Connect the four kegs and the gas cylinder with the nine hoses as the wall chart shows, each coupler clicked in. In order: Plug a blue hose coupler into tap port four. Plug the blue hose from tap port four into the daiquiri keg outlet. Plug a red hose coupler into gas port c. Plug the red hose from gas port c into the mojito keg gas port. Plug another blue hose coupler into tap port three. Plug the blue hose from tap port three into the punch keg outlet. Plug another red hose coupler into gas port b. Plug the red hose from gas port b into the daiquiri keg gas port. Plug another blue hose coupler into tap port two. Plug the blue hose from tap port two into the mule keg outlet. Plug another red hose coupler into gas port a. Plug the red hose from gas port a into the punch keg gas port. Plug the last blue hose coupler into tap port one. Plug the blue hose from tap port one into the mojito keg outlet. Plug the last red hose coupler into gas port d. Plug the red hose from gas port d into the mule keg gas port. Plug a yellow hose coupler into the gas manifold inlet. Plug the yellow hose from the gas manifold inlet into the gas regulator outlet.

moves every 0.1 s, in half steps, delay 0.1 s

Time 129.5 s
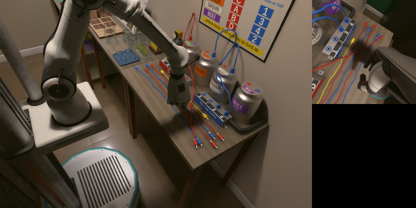C546 R534687443486581556525558422013t524543655i525591657m509562605r486557594l469555585e455547411

R525494439481566521500
R526494440478564518500
R528496439474564516500
R530498438470566514500
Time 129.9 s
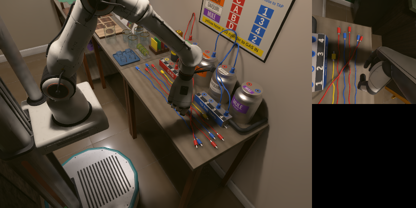C546 R540686430501588547476546414013t524543655i525591657m509562605r486557594l469555585e462552411

R530500438468566511500
R531506437466566509500
R531512437465566508500
R531520437463566504500
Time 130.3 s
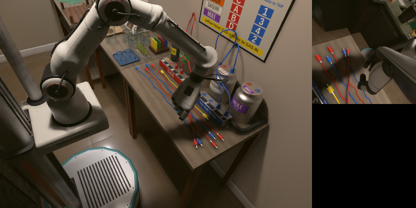C546 R547687415512597521433523430013t524543655i525591657m509562605r486557594l469555585e473561412

R531528437460566504500
R529544443458564503500
R525560454457560501500
R516568466459550500500
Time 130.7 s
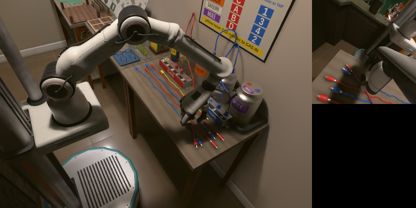C546 R553696401510598486406505465013t524543655i525591657m509562605r486557594l469555585e488581412

R509568480466540499500
R504556492475528497500
R500530497486514498500
hold
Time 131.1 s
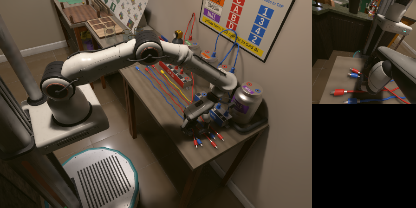C546 R554707398504594466401499487013t524543655i525591657m509562605r486557594l469555585e496598414

hold
hold
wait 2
R497500503
hold
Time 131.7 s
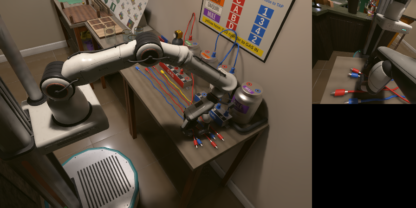C546 R555707398505594466401500486013t524543655i525591657m509562605r486557594l469555585e496598414

hold
hold
R497506484502502499500
R498516468502504499500
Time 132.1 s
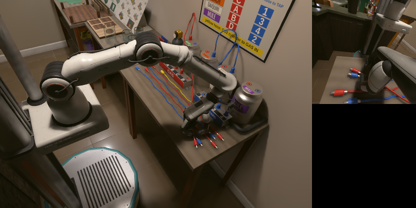C546 R554708398505594466401500487013t524543655i525591657m509562605r486557593l469555585e496598413

R500520464
R496516473499502498500
R483510485499512498500
R468508495500522500500t501499501
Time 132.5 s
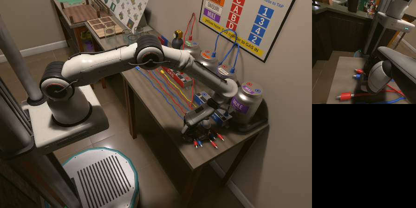C546 R554711391505594466401501490012t524543654i525591657m509562605r486557594l469555585e496598410

R462506497501526502500t501499501
R459506497500526503500
R462504497501526502500
R464502500501524502500t500499501
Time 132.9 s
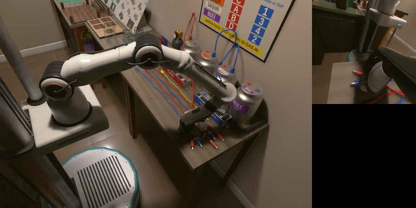C546 R546712391498594465400501509013t525542654i525591657m509562605r486557594l469555585e496595407

R472504500501520502500
R482510499500512500500
R490514500501506502500
R494516499
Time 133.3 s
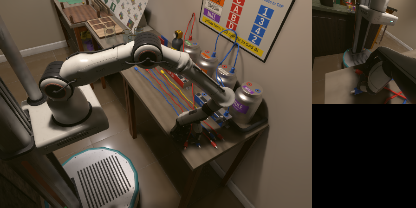C546 R541713391495594466402502521014t526541655i525591657m509562605r486557594l469555585e495593405

R496516498t497501500
hold
Rt496500500
Rt495500500
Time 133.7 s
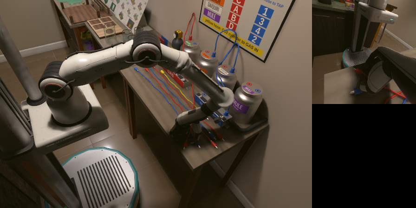C546 R541714392496594466402504522013t527542655i525591657m509562605r486557594l469555585e495592405

R496512498
R496500498t494500500
R495490497
R483490495t495501499
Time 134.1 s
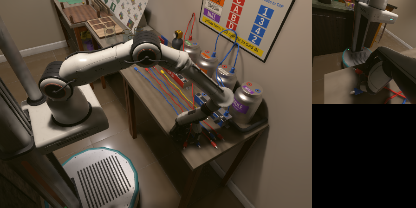C546 R541713391496594467402503522013t524542655i525591657m509562605r486557594l469555585e495592405

R471496495
R472504497t502500500
R483510498t504500501
R492512499
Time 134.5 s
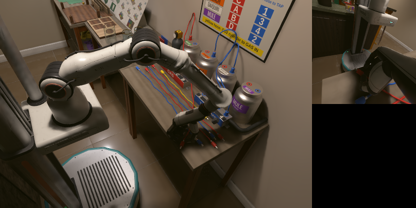C546 R536713391494594467402501521013t522542654i525591657m509562605r486557594l469555585e494590405

R497512500t502500500
hold
R497502500
R497502500
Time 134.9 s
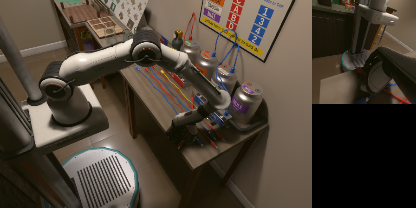C546 R536715391493594467402500521013t525542654i525591656m509562605r486557594l469555585e494591405

hold
R499502498500502500500
R499500496501510502500
R501498494501510502500
hold
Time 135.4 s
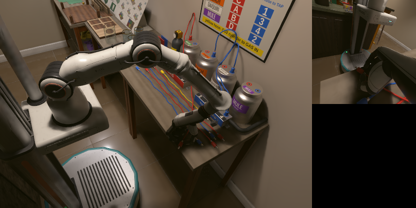C546 R536715390491594468403499526013t525542654i525591657m509562605r486557594l469555585e495593403

R497500500500502500500i499500500
hold
hold
R498502501t500502500i500497500
Rt500504500i501495500
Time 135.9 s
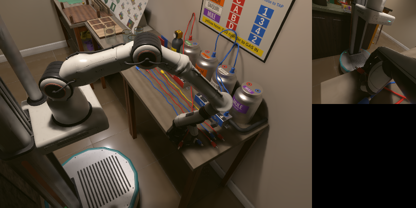C546 R536715390490594468404499527013t525542654i524591657m509562605r486557594l469555585e495593403

R497504500
Rt499503500i500495500
R497502500i500495500
Rt499502500i500495500
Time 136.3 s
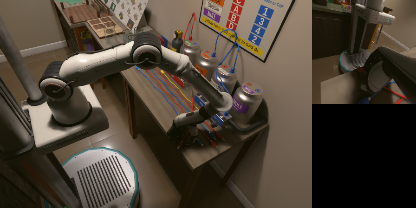C546 R536715390490594468404499527007t525545654i525586656m509562605r486557594l469555585e495593403

R497498500t500503500i501495500
R497492500t500503501i501495501
R497482500t500499501i500499500
R499474498t500504498i500495497m500500498r500501498l501501498
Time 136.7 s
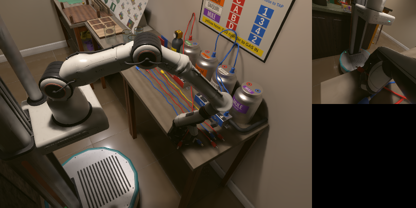C546 R536714390490594468404499527003t525547655i526581658m509562605r486557594l469555585e495592403

R499466498t501510494i502490493m500500495r500500496l501501496
R499462498t502516492i503487492r500500496
R498474501t502512495i502491495m500500495r500500496l501501496
Rt501511496i501491497m500500496r500500496l501501497
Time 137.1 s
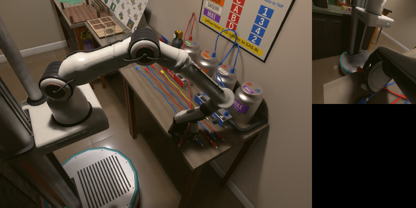C546 R536707390491594468404499527000t525549654i527579655m509562600r486557590l470556581e493587403

Ri500492497m500500496r500500496l501501497
Rt501508497i501494498m500500496r500501496l500501497
Rt501508496m500500496r500501496l500501497
R497502500m500500496r499501496l500501497
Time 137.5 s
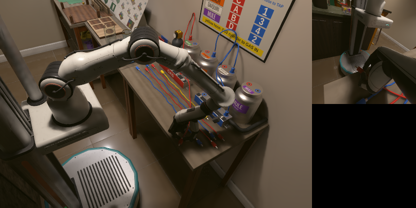C546 R536707390490594468404499527000t524549655i526579656m509562595r486558585l470558577e493588403

R497520500m500500496r499501496l500501497
R497538500
R497536500m500502498r500502498l500501498
R497518500t502509495m500502498
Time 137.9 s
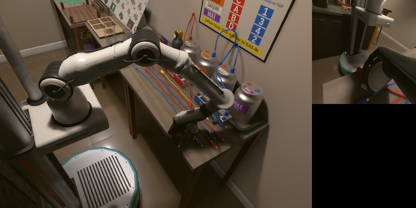C546 R536713390490594467404499527000t524549655i527579656m509562591r486558581l469559573e495592403

Rt502511495i501492496r500502499
R500500500t501508496i500495498r499502499
Rt501508496
hold
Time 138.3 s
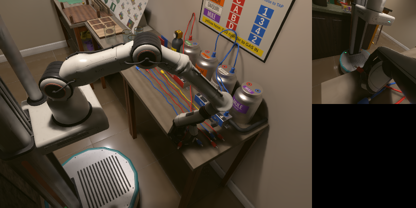C546 R536714390490594468404499527001t525549654i526579656m509564589r486561579l469560572e495593403

R497498500
hold
Rt501503499i501497499
Rt500499500i500500499
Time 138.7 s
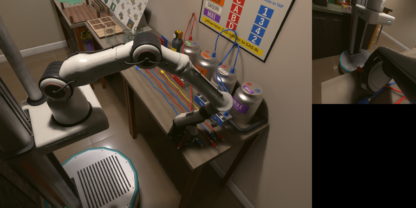C546 R536714390490594468404499527001t525549654i526579656m509564589r485561579l469560572e495592403

Ri500501500
Rt500498500i500502500
Rt500498500i500503500
Rt500496500i499504500
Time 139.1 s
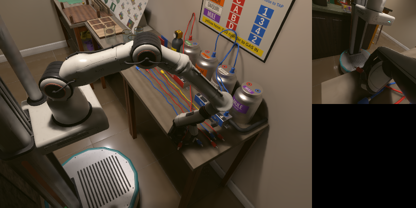C546 R536714390490594468404499527003t525548655i526580656m509564589r485561579l469560572e495592403

Rt499492500i498510500m500498507r500499502l500500503
Rt500494500m500497510r500497509l501497507
Rt500498500m500499512r500498506l502495507
Rm500500509r501496506l501497507
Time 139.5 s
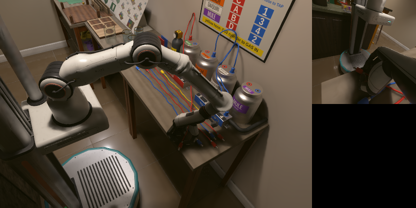C546 R536714390490594468404499527013t524541654i525590656m509561597r486559585l469558577e495592403

Rm500501506r501498505l500501504
Rl500501504
R497490500m500500502r500500503
R498478501r499500502
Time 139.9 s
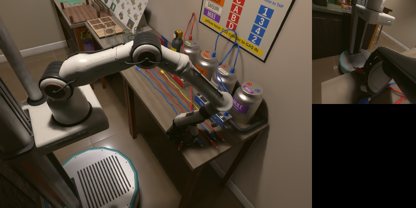C546 R536714390490594468404499527013t525542654i524591656m509562604r487556591l469557583e495592403

R503466516r499501502l501499501
R510462541
R509472544
R503488523
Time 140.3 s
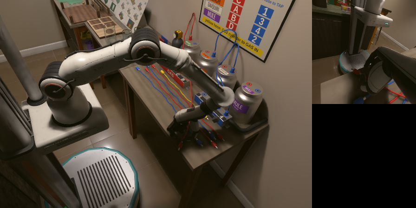C546 R538707396491594468404499527013t525542654i524591656m509561605r486557593l470556584e493589406

Rr500500501
hold
hold
hold
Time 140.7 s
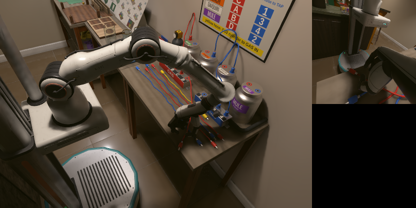C546 R538707397490594468404499527013t525542654i524591656m509561605r486557594l470555585e493589406

R498492501
R498488501499498498500
R497496500
R497508500
R499508498
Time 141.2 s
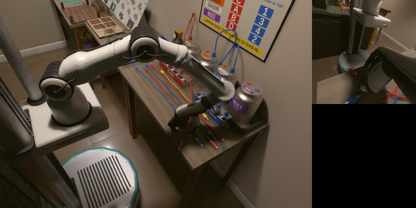C546 R538706397491594467403500526013t525542654i524591656m509561605r486557594l470555585e493589407

hold
hold
R500504484500508500500
R503508472501516502500
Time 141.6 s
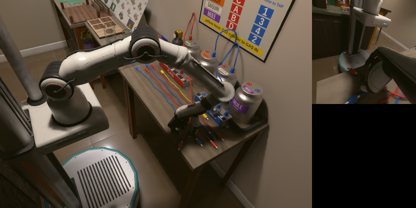C546 R538707397491594467404500527013t525542654i524591656m509561605r486557594l470555585e494590406

R502506478503512500500
hold
hold
hold
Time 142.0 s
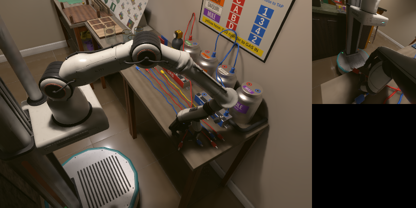C546 R539708393488594469406499533013t525542654i524591656m509561605r486557594l470555585e494591403

hold
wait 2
R497502500t500505500i501495500
R497504500
Ri501495500
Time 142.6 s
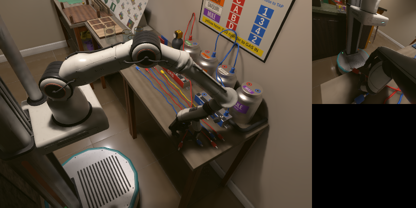C546 R539709393488594469406499533009t525545654i525589657m509561605r486557594l470555585e495592403

Rt500502500i500495500
Rt500502500i500495500
Ri500495500
R499494498t500503500i501495500
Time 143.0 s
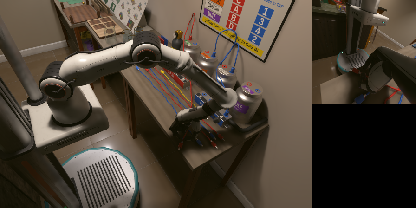C546 R539709393488594469406499533003t525548654i525583657m509561605r486557594l470555585e495592403

R499488498t500504500i501495500
R497482500t500504500i501495500
R498474501t499504500i500495500
R500466500t500504500i500496500
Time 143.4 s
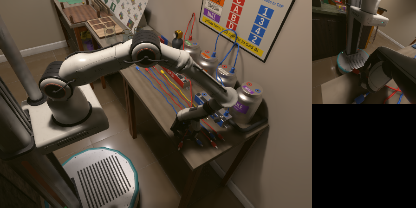C546 R538707393488594469406499533000t525552655i527577657m509561605r486557594l470555585e494589403

R500462500t500504500
R497476500t500504500
R497490500t500504500
Rt500502499i500497499r500501500
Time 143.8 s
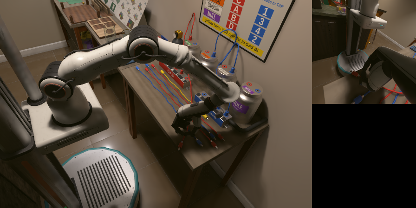C546 R539701393489594469406500533000t524556655i526575657m509561605r486557594l470555585e492586403

Rt501502498i501495498m500500496r500500496l500500496
R498500501i501497498m500500497r500500497l501500497
R501506514497500500500t500498499i500502499
R506514526t500491500i499511500m499500502r500500501l500500502
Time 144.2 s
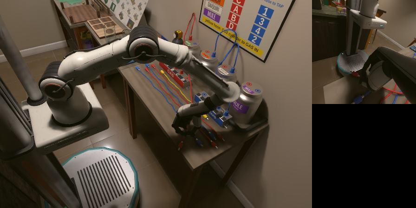C546 R539701394488594468406500533000t525556654i527574657m509561602r486557591l470556582e493587404

R509526531t500486502i498516500m499500503r500500503
R511534527500498500500t500488501i498514500l500500503
R507526515
R501508504500500500500
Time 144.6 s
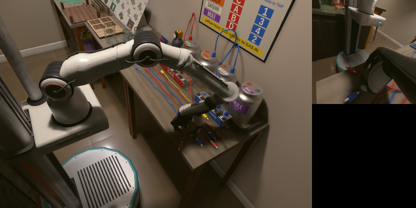C546 R541707399488594467405499532012t524543655i525591656m508561605r486557594l470555585e495594407

hold
hold
hold
hold
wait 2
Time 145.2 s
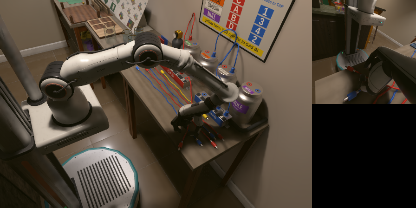C546 R541707399488594467406499533013t524542655i525591656m508561605r486557594l470555585e495594407

hold
R492502481503504500500
R488506463503508500500
R491506469
hold
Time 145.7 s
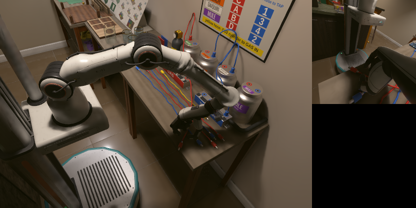C546 R540709394486594469407498536013t524542655i525591656m508561605r486557594l470555585e495594403

hold
hold
hold
R499500498t500507500i500495500
R499504498
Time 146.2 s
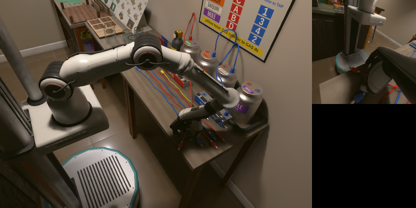C546 R540709394487594469407499536012t524543655i525590657m508561605r486557594l470555585e495594403

hold
Ri501495500
Rt500501500i501495500m500501501
Rt500502500i501495500
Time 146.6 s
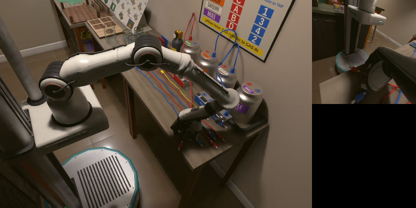C546 R540709394487594469407499536003t525549655i526585657m509561605r486557594l470555585e496594403

R498494501t500503500i500495500
R498488501t500504500i500495500
R497480500t500504500i500494500
R497474500t500504500i501494500
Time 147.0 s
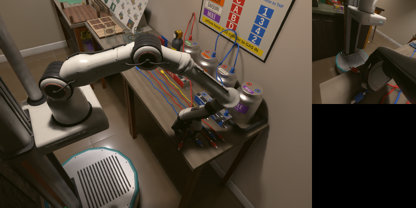C546 R540707394487594469407499536000t525553655i526579657m509562605r486557594l470555585e495593403

R500466500t500504499i501494499
R498462501t500504499
R497474500t500504500
Rt500500499i500498499
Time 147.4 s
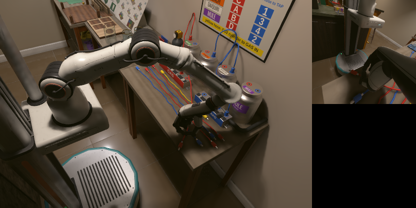C546 R540701394487594469407499536000t525557655i527575657m509562605r486557594l470555585e493589403

Rt500501499i500497499m500500497r500501497l500500497
Rm500499495r500500496l501500496
Rt500502499r500500496
Rm500500496r500501496l501501497
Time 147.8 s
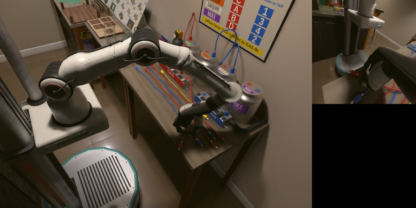C546 R540701394487594469407499536000t524556654i527574657m509561601r486557590l470556581e493589403

R497498500m500501497l500501497
Rm500501497r500501497
Rr500501498
R497498500
Rm500500499
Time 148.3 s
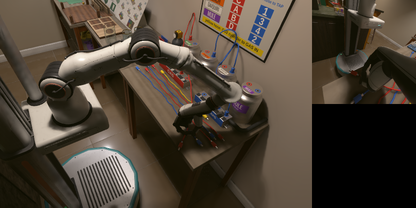C546 R540701394487594469407499536000t524556654i527574657m509562597r486558586l470557578e493589403

Ri501498499r499500500
R494506499500494500500t500500499i500500499m499500500
R489516496499480498500t500495500i499507500m499500503r499500503l501500502
R483526495499472498500t500489501i498514500m500498506r500499506l501498504
R483526495499470498500t500487501i498516500m500498506r500499507l501498504
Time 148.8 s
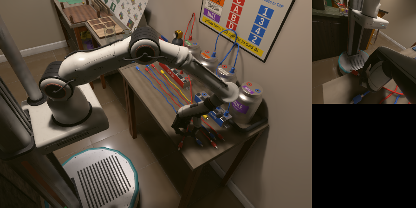C546 R538704393491594467403499525000t524551654i526580657m509562600r486558589l470556581e493588405

R487520497499476498500i499511500m500499504r500499504l500500502
R494508499499488498500i499505500m500501503r500500502l500500502
Rl500501502
hold
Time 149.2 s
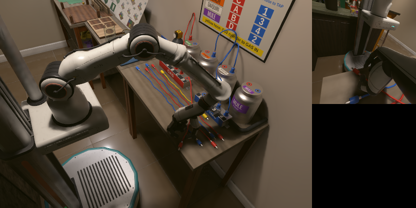C546 R537707393495594466401500514014t524542655i524592657m509561605r486557594l469555584e492587408

hold
R496512485502500499500
R493524472
R493530472
R499524483
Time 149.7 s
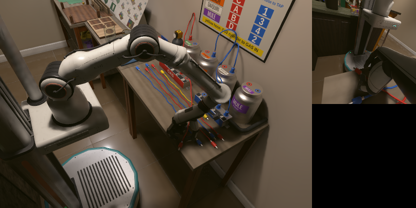C546 R537711389495594466401500514014t524542655i524592657m509561605r486557594l469556585e493589405

R511514488500502500500
R522506490500504500500
R531500491500504497500
R531498493500504497500
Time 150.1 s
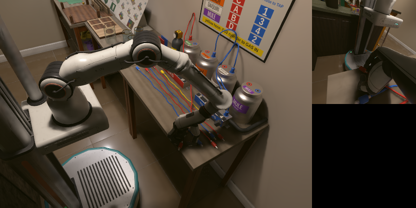C546 R540714387495594466401500516014t524542655i524592657m509561605r486557594l469556585e495594404

R523500494500504500500
R512504496500504500500
R505506496
R500506500
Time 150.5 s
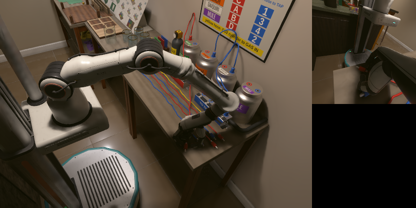C546 R545715385494594467402500519014t524542655i524592657m509561605r486557594l469556585e497599403

hold
R497502500i500499500
hold
hold
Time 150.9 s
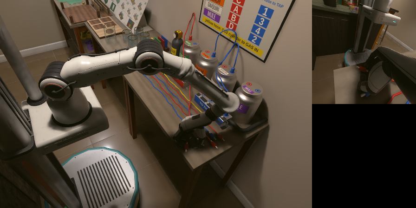C546 R545715385494594467402500519013t525542655i525591656m509561605r486557594l469556585e497598403

R497502497t500505500i501495500
R496504495
hold
Ri500496500
Ri500496500
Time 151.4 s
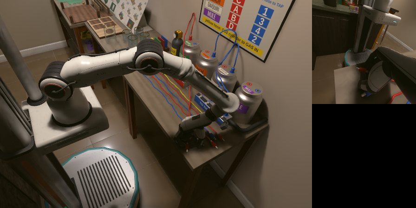C546 R545715385494594467402501519006t525546654i526587656m509561605r486557594l469556585e497598402

R497502500t499502500i500496500
R497498500t499503501i500496501
R497492500t500499501i500500501
R497484500t501504498i501495497m500500498r500500498l501500498
